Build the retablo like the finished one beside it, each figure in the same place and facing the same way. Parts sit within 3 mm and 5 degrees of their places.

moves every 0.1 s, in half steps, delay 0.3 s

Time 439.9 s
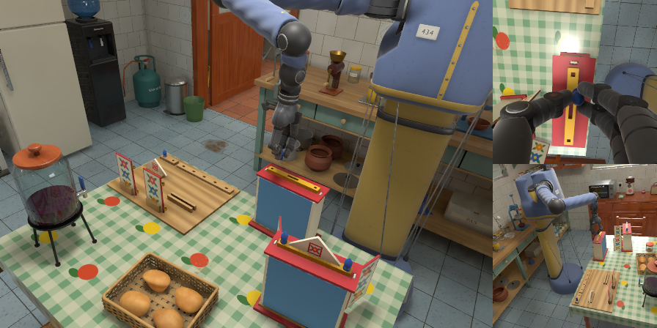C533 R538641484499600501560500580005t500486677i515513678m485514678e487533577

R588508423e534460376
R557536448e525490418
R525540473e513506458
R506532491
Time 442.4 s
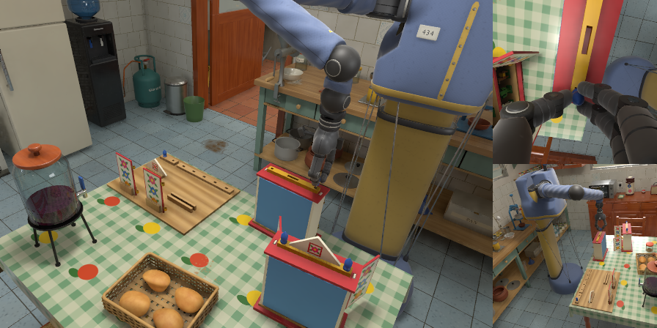C533 R563649462499600503550498587005t500486677i515513678m485514678e497521533

R504508501
R504506501
R502504500t500508497i500496499
hold
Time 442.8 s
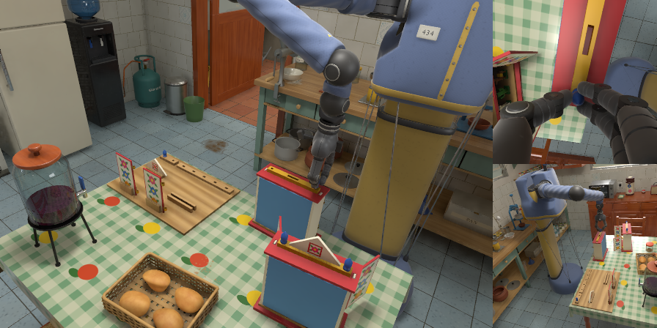C533 R563652462499600503550498587005t500486676i515513678m485514678e497522533

R504498501
hold
hold
hold
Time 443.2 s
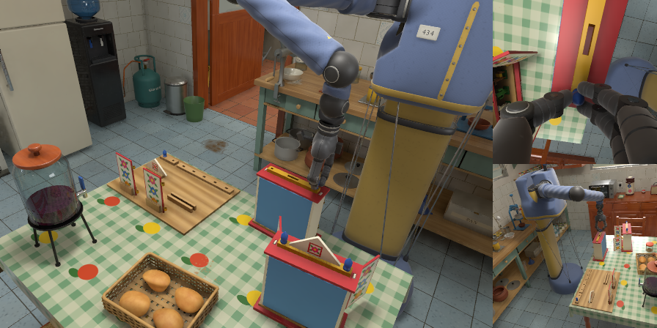C533 R563652462499600503550498587004t500486676i515513678m485514678e497523533

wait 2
Rt500507497
Rt500503499i500498500m500497499
Rt500499500i500501500m500501500
Rt500498500i500502500m500502500
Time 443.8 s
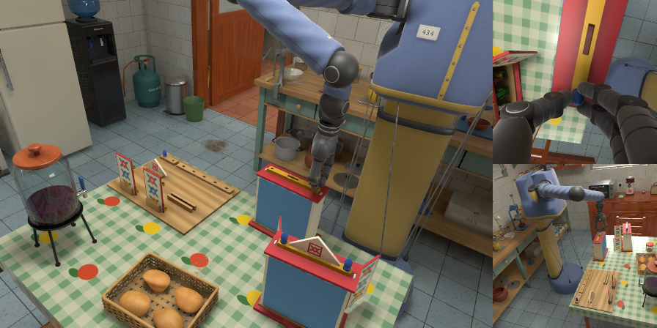C533 R563652462499600503550498587004t500486676i515513678m485514678e497523533

Rt500497500i500503500m500503500
Rt500497500i500504500m500503500
Rm500503500
hold
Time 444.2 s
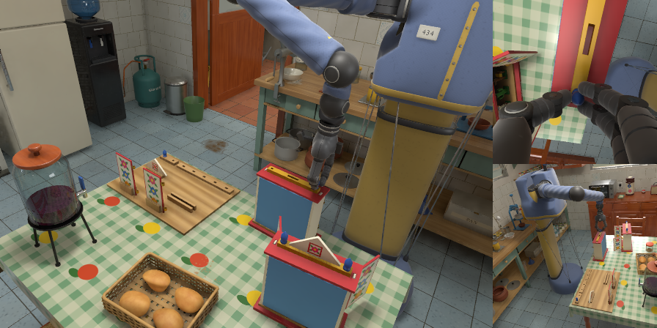C533 R563653462499600503550498587009t500484677i515515678m485516679e497523533

R502496500t500499500m500501500
R502488500t500496500i500504500m500503500
R502476500i500503500
R501454502
R496436507
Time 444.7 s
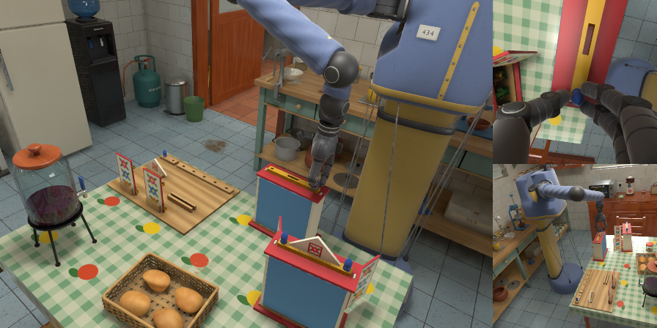C533 R563653462499600503550498587014t500482677i515517678m485518679e497523533

R472448530t500493500i500507500m500506500
R440480557e472492594
R417508576500502500500e468508618
R409518582e469516628
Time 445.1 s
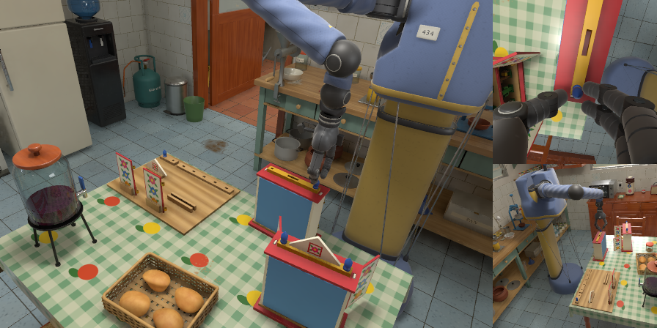C533 R562644462499600503550498587020t500478677i515520678m485521679e496518536

R409518582500502500500e475520632
R409518580500502502500e481520629
R411518581500502502500e491520624
R411518583500502502500e497522625
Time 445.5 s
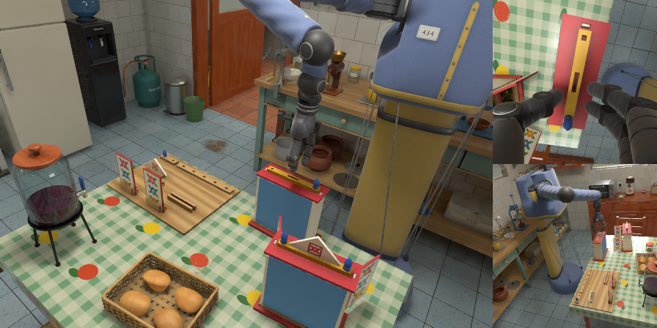C533 R542644478500600502550498586033t500472677i515527678m485526679e489520565

R409520582e501526624
R407518582500504502500e507522617
R409522582e511524610
R411522581e514520599
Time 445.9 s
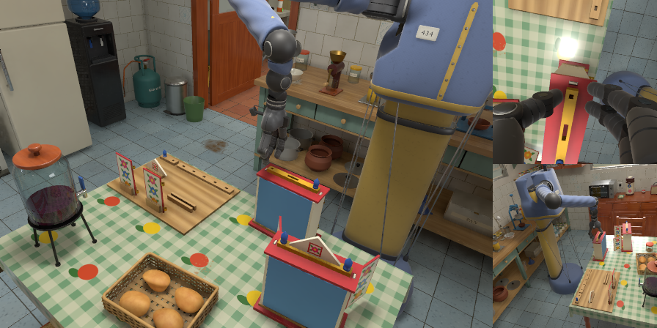C533 R522649495500600501552499586033t500471677i515527678m485526679e487524591

R409524582501502502500
R410526578
R409528580500502502500
R409528580500504502500
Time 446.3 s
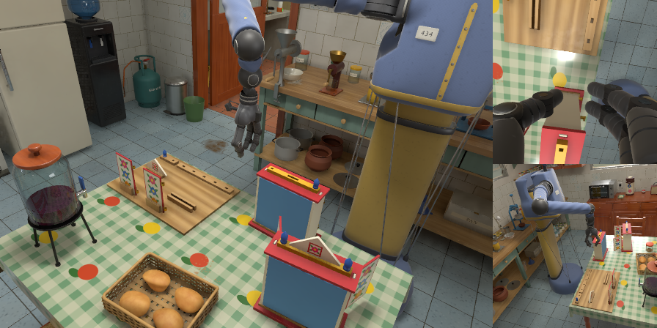C533 R502654512500600501553499585033t500471677i515527678m485526679e490528613

R409528582
R412528579500502502500
R411530581500502502500
R412530579500502502500
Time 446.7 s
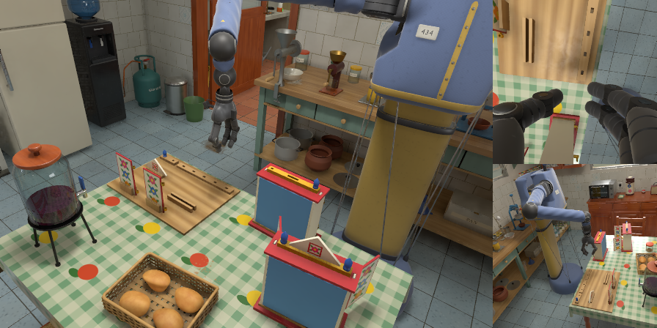C533 R481661529500600501555499584033t500471677i515527678m485526679e494533629

R412532579500502502500e510506525
R412536579500502502500e506504518
R410536578500502502500e502504507
R412536579500504502500
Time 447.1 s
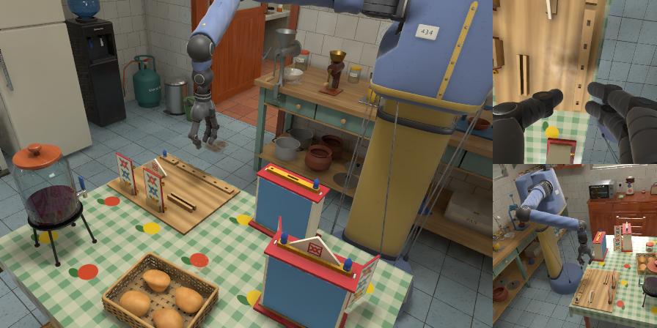C533 R464667543501600500556499583033t500471677i515527678m485526679e497535637

R411534581
R411534581
R409534580500502502500
R412534579
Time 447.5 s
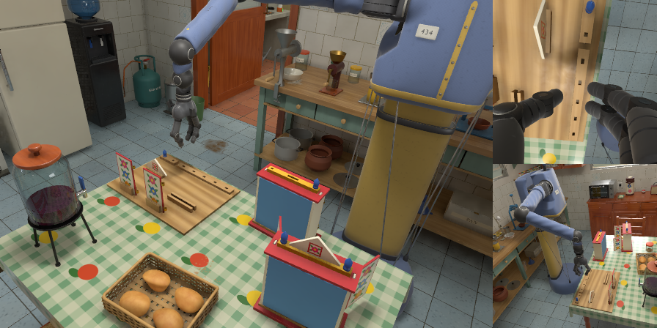C533 R442676562501600500558500582033t500471677i515527678m485526679e498537640

R425542568e478508449
R444548550501502504500
R466544528
R491534512e491526469
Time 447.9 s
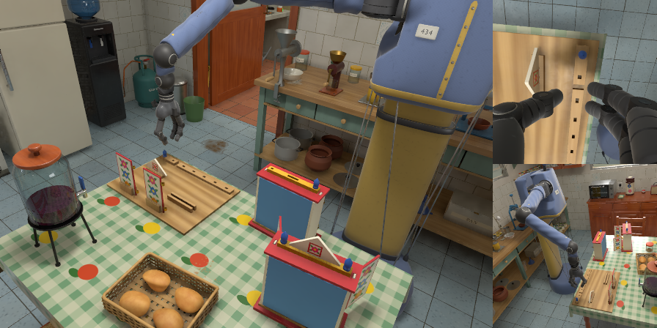C533 R422685578502600499558500581033t500471677i515527678m485526679e496538634

R502518500
R506504501
hold
hold
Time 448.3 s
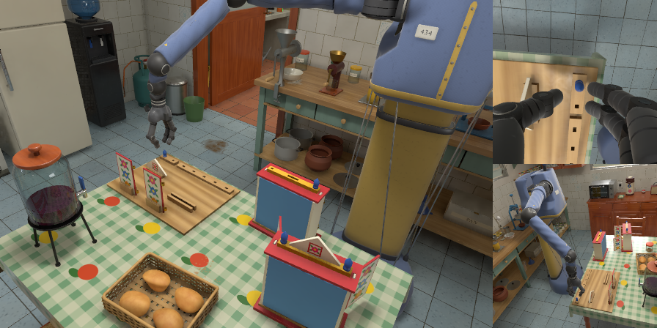C533 R415694583500600499559500581033t500471677i515527678m485526679e494541629

hold
hold
R503508503
R507522504e493522478
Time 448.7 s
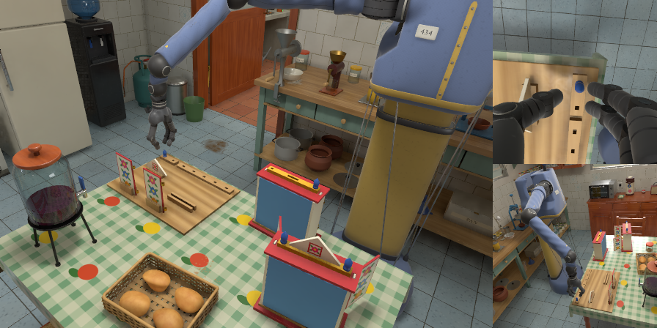C533 R415694583500600499559501581033t500471677i515527678m485526679e494541629

R507538504e493532471
R507546504500502500500t500505500i500495500m500495500
R504540501t500506500i500494500
R502524500t500502500i500498500m500498500
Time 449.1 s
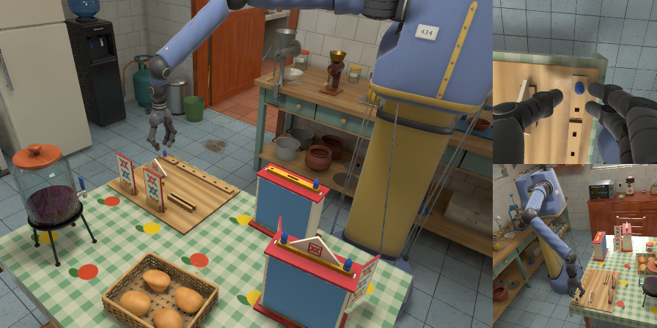C533 R416697584500600500559500581033t500471677i515527678m485526679e494543628

R504508501t500504499i500496499m500496499
Rt500501500i500498500m500498500
Rt500502500
Rt500503500i500496500m500496500
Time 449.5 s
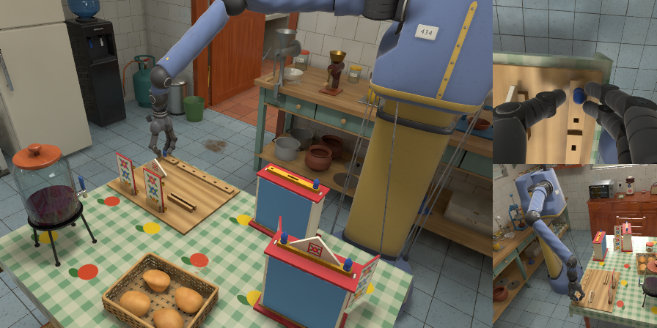C533 R416706584500600500560500580025t500476677i515523678m485523679e493547624

Rt500505500i500495500m500494500
Rt500505500i500494500
R502496500t500505500i500495500m500494500
Rt500505500i500495500m500494500
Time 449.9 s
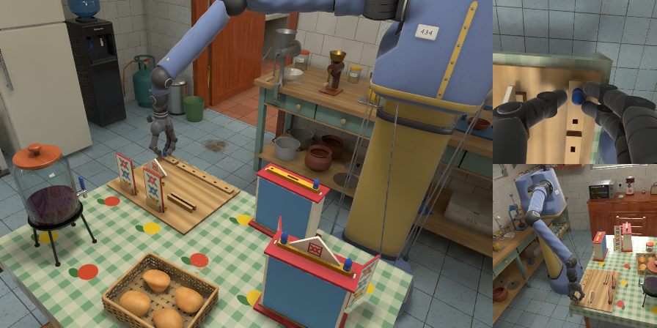C533 R416706584500600500560500580019t500479677i515520678m485519678e493547624

Rt500505500i500494500m500494500
Rt500499500i500494500m500499500
Rt500503499i500498499m500496498
Rt500506497i500497498m500494497
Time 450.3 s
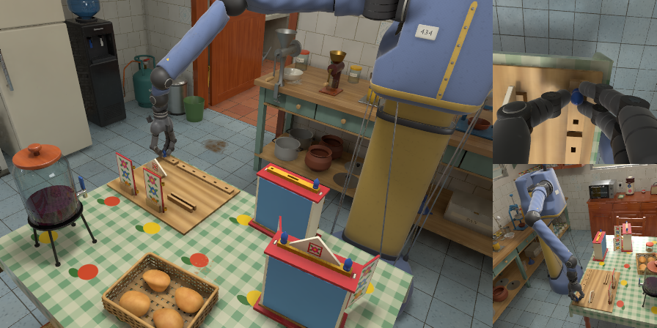C533 R416707584500600500560500580009t500483677i515515678m485514679e493547624

Ri500498498
Rm500496498
hold
Rm500495498
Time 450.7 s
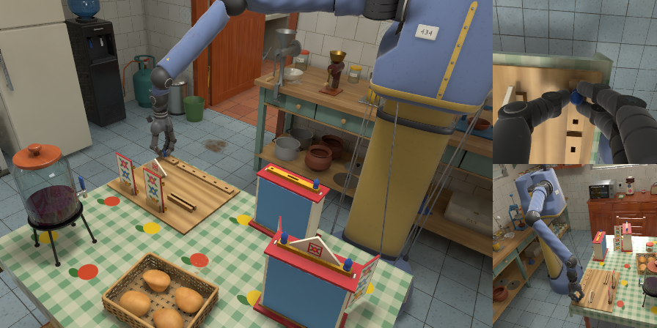C533 R416707584500600500560500580006t500484677i515512678m485513678e493547624

hold
hold
hold
hold
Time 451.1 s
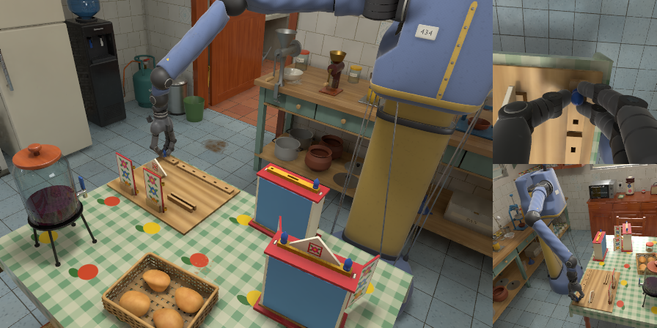C533 R416706584500600500560500580006t500485676i515513678m485513678e493547624

R502494500
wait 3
R502486500
R504474501
R504458501
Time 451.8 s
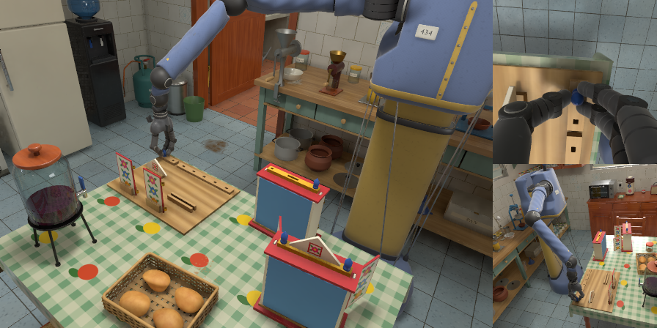C533 R416706584500600500560500580006t500485676i515513678m485513678e493547624

R506444500
R510422492
R523406483
R550414459t500506498i500496498m500494498
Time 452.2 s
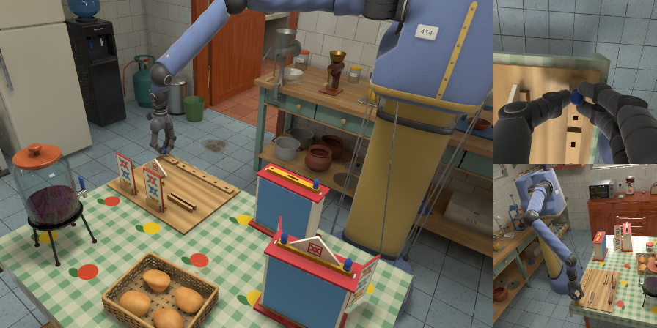C533 R416702584500600500560500580006t500485676i515513678m485513678e494545627

R576436437i500495498
R590448422t500507497m500493497
R595456419
R595458417
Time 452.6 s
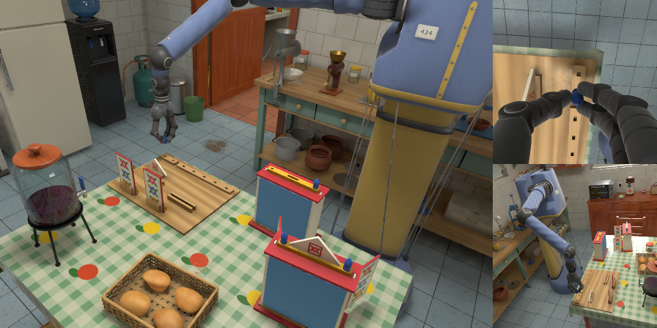C533 R423684578499600499560501580005t500485676i515513678m485513678e498539640

R595458419
R595458419
R595458419
R595456419
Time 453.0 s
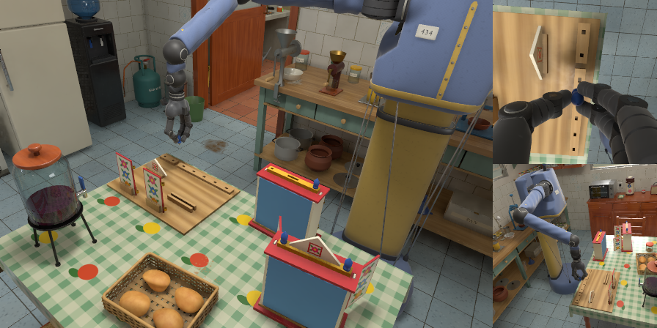C533 R442675562499600500560501580005t500485676i515512678m485513678e499538642

R595456417e484492467
R595458419e483492463
R595458419500500500500e480492456
R595458419e479492451
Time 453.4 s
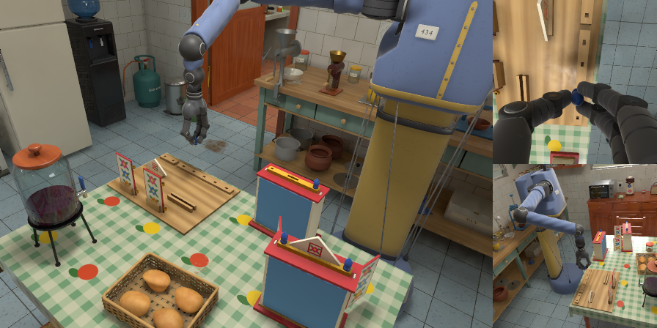C533 R459667547499600500560501580005t500485676i515512678m485513678e498537640

R592456422e479490443
R593458420e478490439
R594458421e478488431
R594456421e480488423
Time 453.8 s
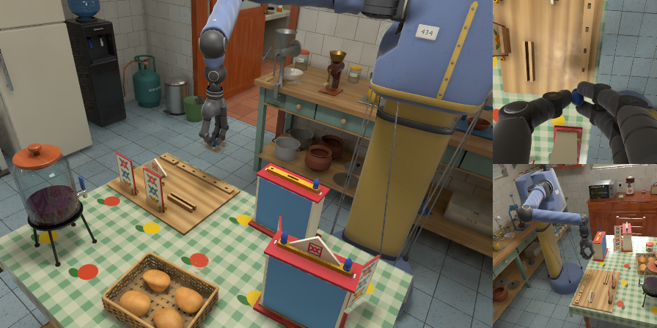C533 R481657529498600500560501580005t500485676i515512678m485512678e494535629

R594456421e480486418
R593456420e481484415
R593456420e484484409
R594458421t500505498i500496498m500495498e488486402
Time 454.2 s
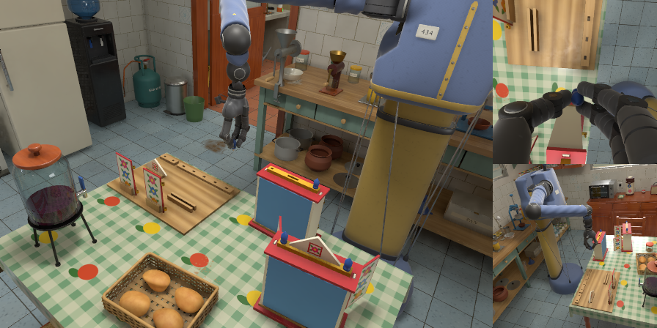C533 R498650514498600500560501580005t500485676i515512678m485512678e490533617

R590466424e490482402
R573488434e494470410
R555520448i500497499e500466418
R530536472e503478447
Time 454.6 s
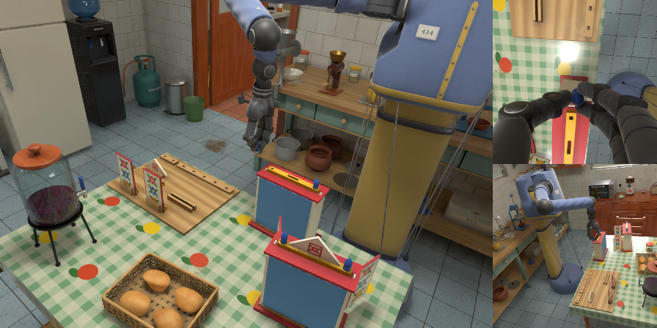C533 R520641496498600501560501580005t500485676i515512678m485513678e487528590

R508526492i500496499e503494482
R500512502t500506498i500495498m500494498
Rt500504499i500497499m500495499
hold
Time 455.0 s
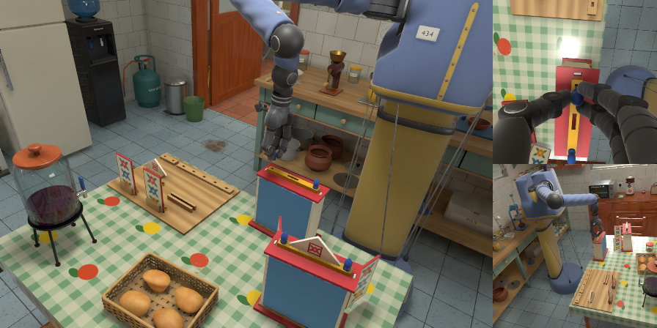C533 R530644486498600501560500580005t500485676i515513678m485513678e487523578

Rm500495498
Rt500505498
hold
R504500501500496500500
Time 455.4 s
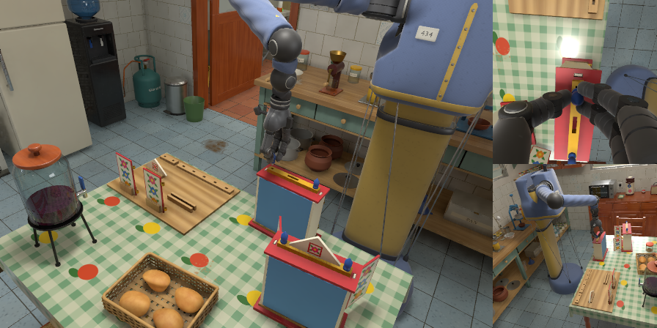C533 R529646487499600501560500580005t500485676i515513678m485513679e487523578

R504502501498492500500
R504506501499488498500
R503506503499486498500
R503508503498486500500
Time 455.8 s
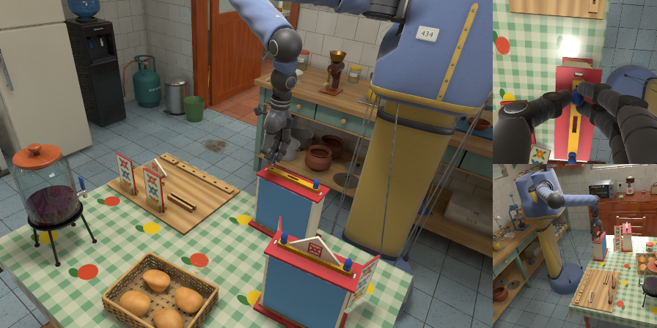C533 R530646486499600501558500581005t500485676i515513678m485513678e487523578

R504508501498490500500
R504508501
R504508501
R504508501
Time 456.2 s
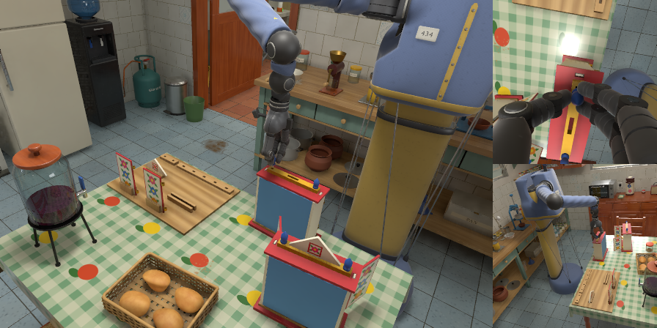C533 R530649487500600499550501587005t500485676i515513678m485513678e487524579

R504508501
R502508500
R502506500
R502504500
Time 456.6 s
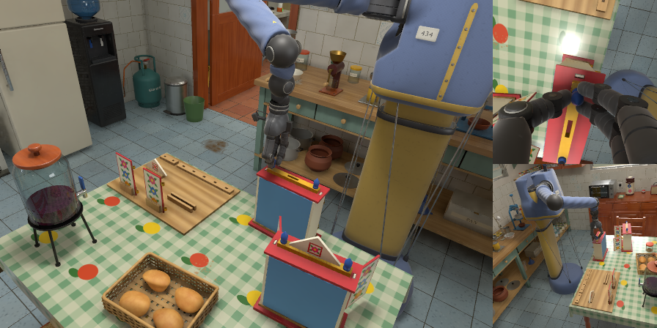C533 R530651487500600499549500587005t500485676i515513678m485513678e487526579

R504500501
hold
hold
hold
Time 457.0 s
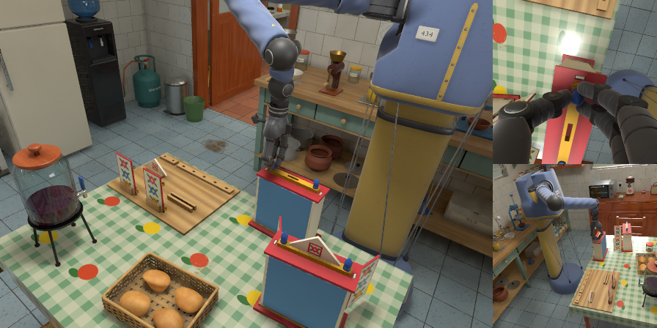C533 R529653487501600499549501587005t500485676i515513678m485513678e487526579

Rt500502499i500498499m500498499
Rt500499500i500499500m500499500
Rt500498500i500502500m500501500
Rt500497500i500503500m500503500
Rt500497500i500504500m500504500
hold
Rt500499500i500502500m500503500
